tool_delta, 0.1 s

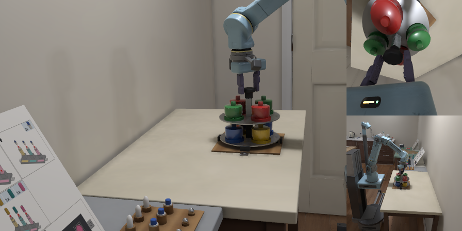R 194 254 1304, 0 100 1, -87 1 -49, 47. Base. Camera 1287, -1 24 97, 100 6 0

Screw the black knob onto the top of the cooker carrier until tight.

R510498500499501448500 B500500500
